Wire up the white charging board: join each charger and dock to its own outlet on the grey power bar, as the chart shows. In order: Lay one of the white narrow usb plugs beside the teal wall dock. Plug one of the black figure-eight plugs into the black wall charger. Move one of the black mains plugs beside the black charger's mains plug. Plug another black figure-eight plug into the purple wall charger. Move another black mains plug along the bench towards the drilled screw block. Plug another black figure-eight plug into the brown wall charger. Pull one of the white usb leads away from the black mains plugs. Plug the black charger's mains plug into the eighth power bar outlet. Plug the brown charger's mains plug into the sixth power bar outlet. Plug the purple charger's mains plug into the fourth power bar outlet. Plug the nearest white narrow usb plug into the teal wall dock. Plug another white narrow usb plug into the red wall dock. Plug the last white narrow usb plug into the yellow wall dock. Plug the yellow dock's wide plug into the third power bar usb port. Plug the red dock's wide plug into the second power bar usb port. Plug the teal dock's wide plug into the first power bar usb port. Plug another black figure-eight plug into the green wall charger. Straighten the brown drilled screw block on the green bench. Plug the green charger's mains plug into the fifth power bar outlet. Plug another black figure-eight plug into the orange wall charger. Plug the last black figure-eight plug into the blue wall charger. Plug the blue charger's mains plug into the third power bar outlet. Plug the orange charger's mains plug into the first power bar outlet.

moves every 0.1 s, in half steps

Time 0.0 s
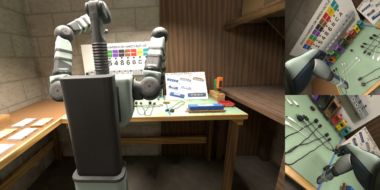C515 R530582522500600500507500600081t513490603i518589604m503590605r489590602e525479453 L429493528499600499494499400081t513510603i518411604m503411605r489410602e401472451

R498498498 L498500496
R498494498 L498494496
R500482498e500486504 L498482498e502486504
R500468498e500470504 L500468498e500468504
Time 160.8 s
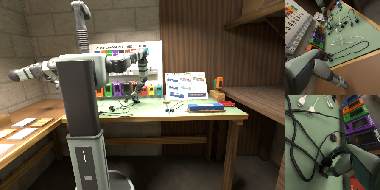C515 R481609599516597521423499563036t512515604i520563606m505563605r491534555e501497557 L317573569500600500407500463081t513510603i518411604m503410605r489410602e282525502

R502498500t500505500i500494500m500495500
Rt500508500i500494500m500492500
Rt500510500i500494500m500495500
Rt500504500i500495500m500495500
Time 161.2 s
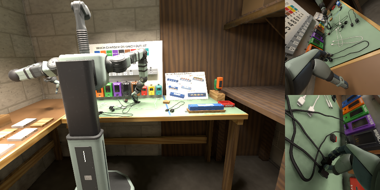C515 R481609599516597521423499563023t512521604i520557606m505557605r491534555e501497557 L317573569500600500407500463081t513510603i518411604m503410605r489410602e282525502

Rt500499500i500498500m500499500
Rt501504499i499496499m500497499r500500499
Rt501511497i499495498m500495498r500500498
Rt502515496i499494498m500494498r500500497
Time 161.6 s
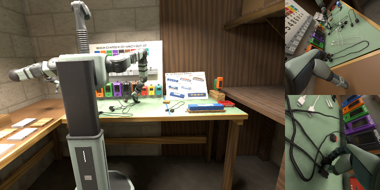C515 R481609599516597521423499563021t512522604i520555605m505556605r491534554e501497557 L317573569500600500407500463081t513510603i518411604m503410605r489410602e282525502

hold
Rt501514496i499492498m500493498r500500498
Rr500500498
Rr500500498
R502492498r500500498
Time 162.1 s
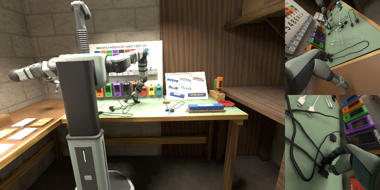C515 R481609599516597521423499563020t512522604i520555605m506555605r491534551e501497557 L317573569500600500407500463081t513510603i518411604m503410605r489410602e282525502

R502484498
R502476498i499493498r500501498
R502474496
R500480496
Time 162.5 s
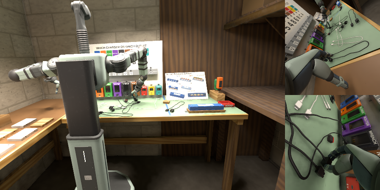C515 R481605599516597521423499563020t512522604i520555605m506555605r491534549e501494555 L317573569500600500407500463081t513510603i518411604m503410605r489410602e282525502

Rr500501498
hold
hold
R515494485500506500500
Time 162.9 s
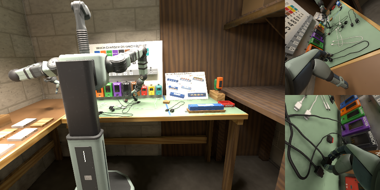C515 R481604599516597521423499564020t512522604i520555605m506555605r491535547e501493555 L317573569500600500407500463081t513510603i518411604m503410605r489410602e282525502

R531486470500510500500
R546484456500514500500
R553486447500516500500
R557492445500516500500
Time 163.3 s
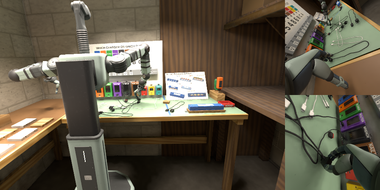C515 R489602591518597519429500570020t512522604i520555605m506555605r491535547e507489550 L317573569500600500407500463081t513510603i518411604m503410605r489410602e282525502

R559494445500514500500
R559496443500514500500e542496456
R555498443500516500500e542498454
R553502443500516500500e536504458
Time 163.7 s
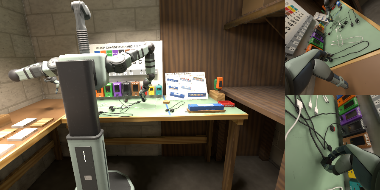C515 R502601578520597516438499579020t513522604i520555605m506555605r491535547e515488541 L317573569500600500407500463081t513510603i518411604m503410605r489410602e282525502

R547508447500514500500
R534522462
R517532479500504500500
R508534492
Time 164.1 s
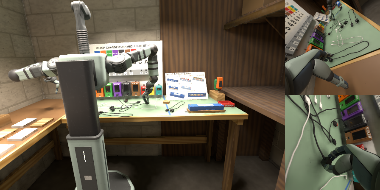C515 R508606572521597515442500582020t513522604i520555605m506555605r491535547e521492536 L317573569500600500407500463081t513510603i518411604m503410605r489410602e282525502

R502526496500502500500
R502516498
R500504498
hold
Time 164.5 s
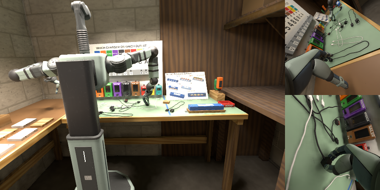C515 R509609572521597515443500582020t513522604i520555605m506555605r491535547e522496536 L317573569500600500407500463081t513510603i518411604m503410605r489410602e282525502

hold
Rt501510498i500495499m499495498r500501500
Rt500503499i500498499m500498499
Rt500499500i500501500m500501500r500499500
Rr500499500
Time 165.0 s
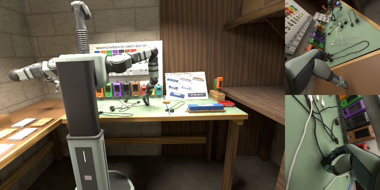C515 R509609572521597515443500582022t513521604i520555605m506556605r491536547e522496536 L317573569500600500407500463081t513510603i518411604m503410605r489410602e282525502

Ri500501500m500501500
Rt500499500i500501500m500501500
Rt500497500i500503500m500503500
Rt500493500i500508500m500507500r500500502
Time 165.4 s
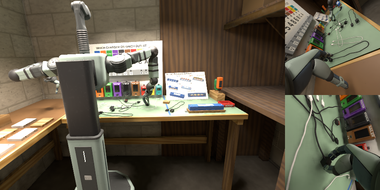C515 R509609572521597515443500582025t513520604i520557605m506557605r491535547e522496536 L317573569500600500407500463081t513510603i518411604m503410605r489410602e282525502

Rt500492500i500508500m500508500r500499504
Rt500495500r500498505
Rr500499505
Rr500500505
